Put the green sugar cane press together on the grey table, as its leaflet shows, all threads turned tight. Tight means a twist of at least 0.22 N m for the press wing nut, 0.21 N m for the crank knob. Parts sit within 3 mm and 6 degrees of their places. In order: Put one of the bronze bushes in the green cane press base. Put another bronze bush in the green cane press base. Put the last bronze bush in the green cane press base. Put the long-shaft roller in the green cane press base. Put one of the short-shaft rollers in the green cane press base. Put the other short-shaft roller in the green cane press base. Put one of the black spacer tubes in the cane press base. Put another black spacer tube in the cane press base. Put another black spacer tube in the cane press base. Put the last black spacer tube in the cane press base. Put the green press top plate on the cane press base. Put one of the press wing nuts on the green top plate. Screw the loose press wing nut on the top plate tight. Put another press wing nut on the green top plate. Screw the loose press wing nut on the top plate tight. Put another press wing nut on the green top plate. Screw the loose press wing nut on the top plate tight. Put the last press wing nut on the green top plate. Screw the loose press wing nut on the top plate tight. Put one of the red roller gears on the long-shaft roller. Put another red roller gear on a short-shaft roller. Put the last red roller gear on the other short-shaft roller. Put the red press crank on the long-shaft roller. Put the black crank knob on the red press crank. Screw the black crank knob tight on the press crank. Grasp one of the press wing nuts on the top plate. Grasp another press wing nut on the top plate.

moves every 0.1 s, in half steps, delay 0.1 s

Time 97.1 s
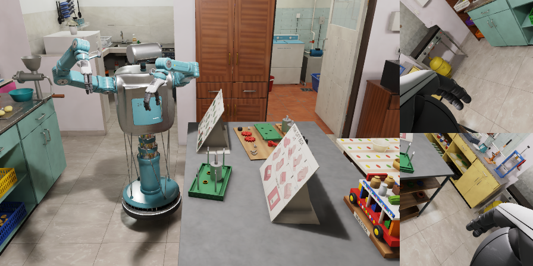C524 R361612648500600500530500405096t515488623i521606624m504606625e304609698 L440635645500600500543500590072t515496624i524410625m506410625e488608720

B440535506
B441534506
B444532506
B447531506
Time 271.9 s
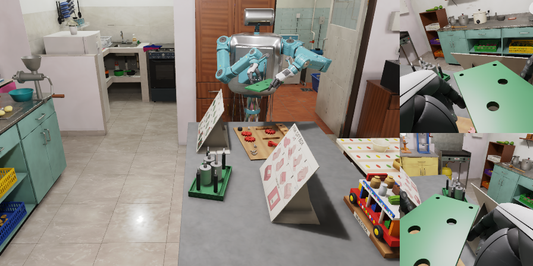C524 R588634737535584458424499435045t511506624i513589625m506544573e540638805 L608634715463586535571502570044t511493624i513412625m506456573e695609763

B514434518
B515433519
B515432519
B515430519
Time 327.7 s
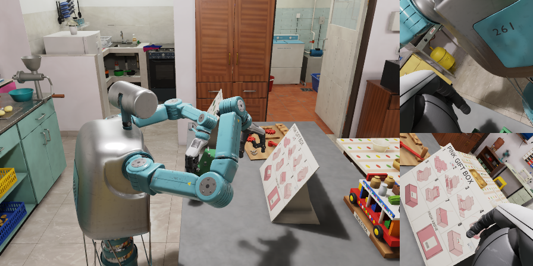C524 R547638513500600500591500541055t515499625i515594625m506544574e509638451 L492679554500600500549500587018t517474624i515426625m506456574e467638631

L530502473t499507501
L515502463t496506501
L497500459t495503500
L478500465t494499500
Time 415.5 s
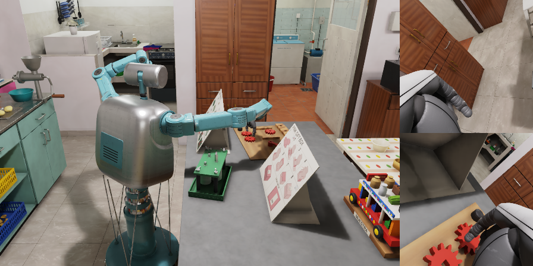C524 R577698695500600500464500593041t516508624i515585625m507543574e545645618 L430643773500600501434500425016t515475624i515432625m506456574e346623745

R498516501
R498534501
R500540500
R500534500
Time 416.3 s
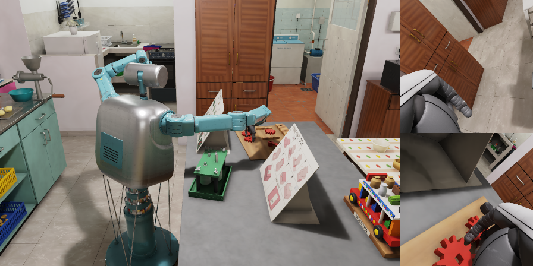C524 R577707695500600500464500593041t516508624i515585625m507543574e545649619 L430643773500600501434500425016t515475624i515432625m506456574e346623745

hold
Rt500504500i500497500
Rt500506500i500495500
hold
Rt500499500i500495500
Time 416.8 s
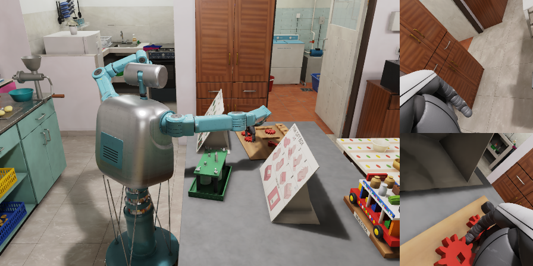C524 R577708695500600500464500593037t515511624i515583625m507543574e545650619 L430643773500600501434500425016t515475624i515432625m506456574e346623745

Rt500502500i500497500
Rt500507499i500493499m500500498
Rt501514499i501489499m500500497
Ri501489499m500500497
Rt500515498i501486498m500500497
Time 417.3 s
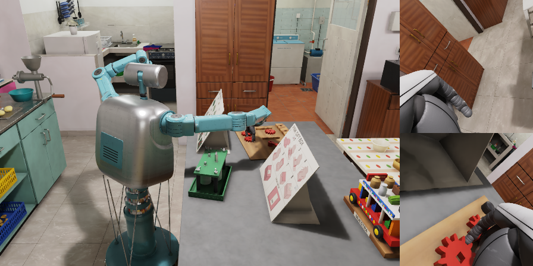C524 R577708695500600500464500593033t515513624i515579625m507543572e545650619 L430643773500600501434500425016t515475624i515432625m506456574e346623745

R500496500m500500497
R500490500m500500497
R500478500t501513498m500500497
R500470500
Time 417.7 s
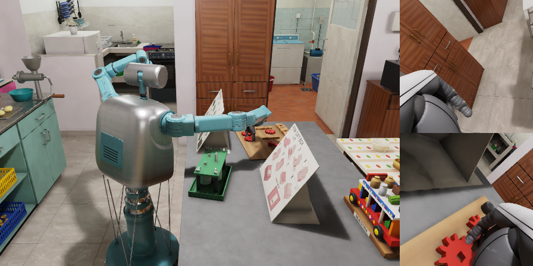C524 R577707695500600500464500593030t515515624i515578625m507543569e545649618 L430644773500600501434500425016t515475624i515432625m506456574e346623745

R500464500m500500497
R500464500501498502500
R500470500
R498480501500500500500m500501498
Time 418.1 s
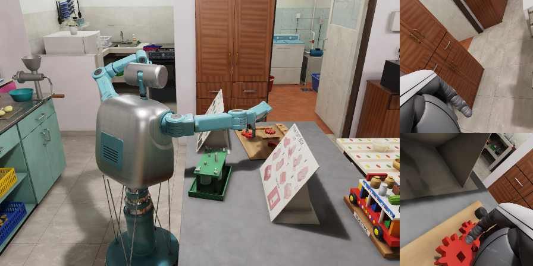C524 R577700695500600500463500593030t515515624i515578625m507543565e545647618 L430643773500600501434500425016t515475624i515432625m506456574e346623745

R500490500e499488498
hold
hold
hold
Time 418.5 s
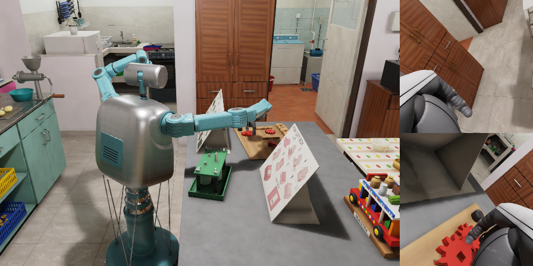C524 R577698695500600500463500593031t515515624i515578625m507544564e545645618 L430644773500600501434500425016t515475624i515432625m506456574e346623745

R495482505500508500500 L496490499
R491462511500518500500 L493480498
R486440516500528500500 L490470494498498501500
R483424519500536500500 L488466495
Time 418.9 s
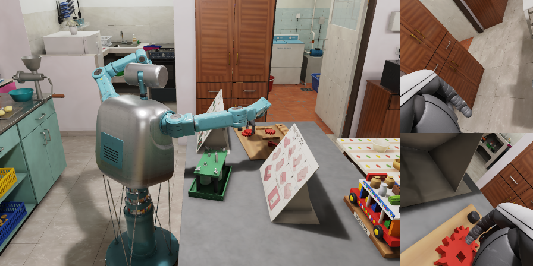C524 R576694696500600500469500595031t515515624i515578625m507544563e546642616 L429641773500600500434500425016t515475624i515432625m506456574e346623744

R478406525500544500500e492436479 L491472498500498500500
R474394528501550502500e486424487 L493482498e502496499
R473388530502554501500e479422498 L496490499e499496498
R473390530501554502500e474424509 Le497496497
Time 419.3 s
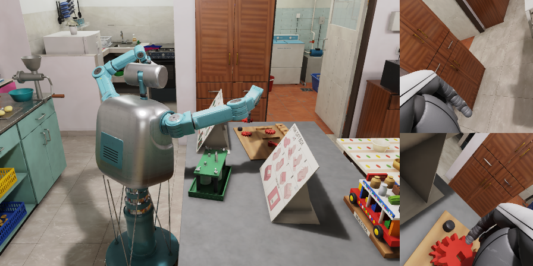C524 R571675701499600500500500600031t515515624i515578625m507544563e544629612 L427635772500600500435500424016t515475624i515432625m506456574e347621744

R474390532501554502500e467424522
R474388532500554500500
R473392530500554500500
R474396528500552500500
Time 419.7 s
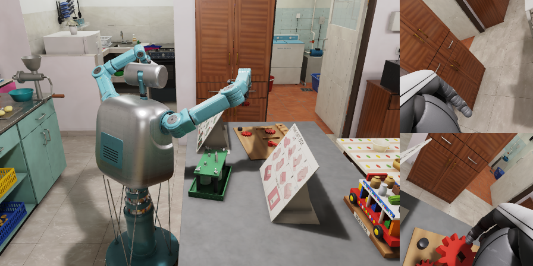C524 R566651708499600501539500592031t515515624i515578625m507544563e537613616 L427635772500600500435500424016t515475624i515432625m506456574e347620744

R480412524502544499500e450448545
R483430519502534499500e455460541
R487450514500524500500e467478532
R492468508500514500500e479486522
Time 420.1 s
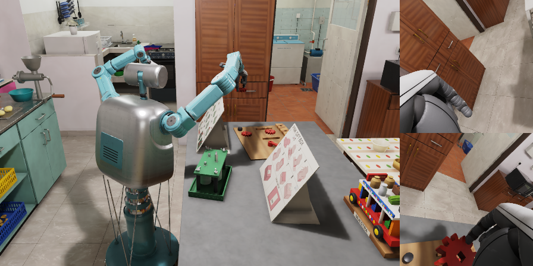C524 R561633713499600501567499574031t515515624i515578625m507544563e527602626 L427635772500600500435500424016t515475624i515432625m506456574e347620744

R497486503500506500500
hold
hold
hold
hold
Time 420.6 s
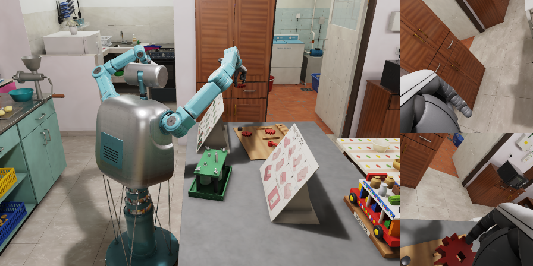C524 R560628714499600501572499569031t515515624i515578625m507544563e524600629 L427635772500600500435500424016t515475624i515432625m506456574e347620744

B500501497
B502505489
B506510478
B510515466
B513520456
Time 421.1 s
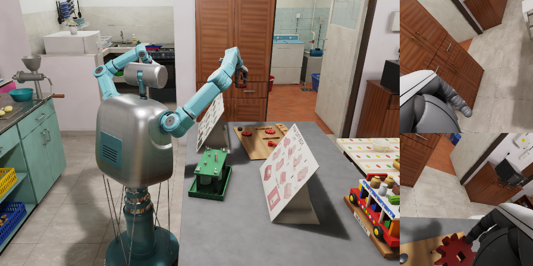C524 R562628711500600502574499567031t515515624i515578625m507544563e523600627 L431635773500600500432500426016t515475624i515432625m506456574e350620748

B515525447
B517528439
B519530433
B520532428
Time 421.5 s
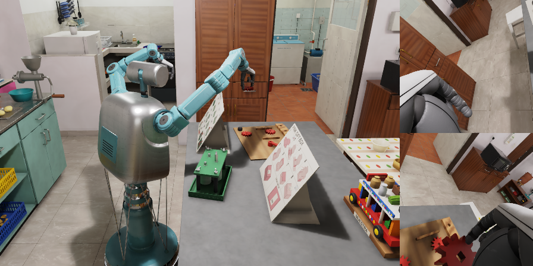C524 R570628697500600502584499554031t515515624i515578625m507544563e519600621 L451635780500600500422500438016t515475624i515432625m506456574e367620768

B521533425
B522534425
B522533426
B521532428
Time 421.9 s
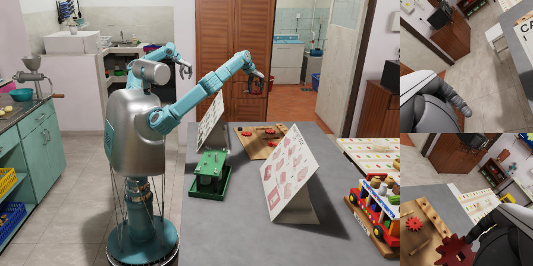C524 R579628676500600502594499533031t515515624i515578625m507544563e511600613 L481635784500600500409500458016t515475624i515432625m506456574e397620791

B519530433
B517527439
B515524447
B512520456
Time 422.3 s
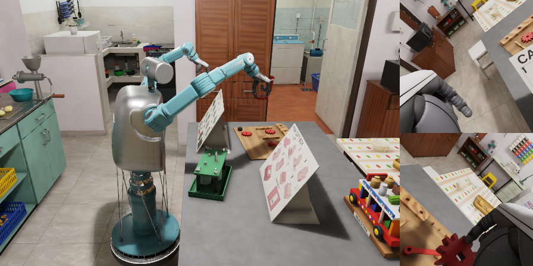C524 R582628655500600502599499513031t515515624i515578625m507544563e502600608 L509635781499600500403500478016t515475624i515432625m506456574e428620806

B509515466
B506510477
B503505489
B500503495
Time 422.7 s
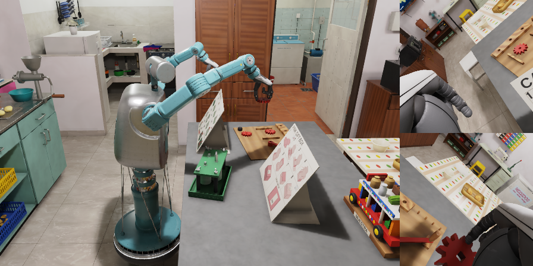C524 R582628644501600501600499502031t515515624i515578625m507544563e497600606 L524635777500600500401500489016t515475624i515432625m506456574e446620811

Rt500513498m500501499 B498506489
B497512477
B496519465
B494525454
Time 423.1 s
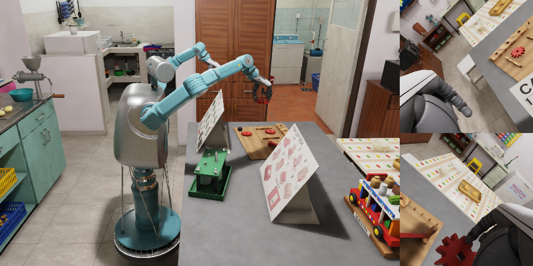C524 R579628640501600501600499498031t515515624i515578625m507545563e493600606 L526635775500600500400500493016t515475624i515432625m506456574e450620812

B494529445
B493533438
B493536432
B492538428
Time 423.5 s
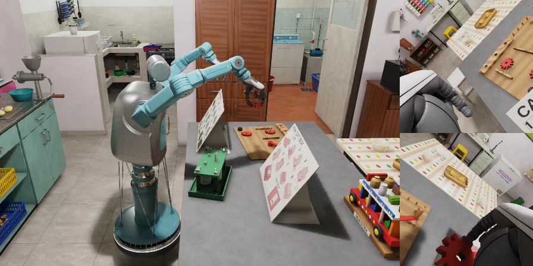C524 R566628625501600501598499481031t515515624i515578625m507545563e476600605 L537635767500600500400500509016t515475624i515432625m506456574e468620817

B492540426
B492540425
B493539426
B493537429
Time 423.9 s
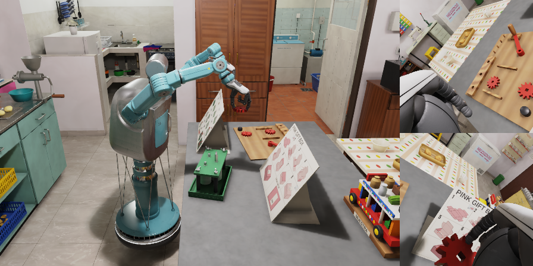C524 R545628609501600501591499459031t515515624i515578625m507545563e452600610 L549635754500600500405500532016t515475624i515432625m506456574e493620818

B493535433
B494532440
B494527449
B495522458
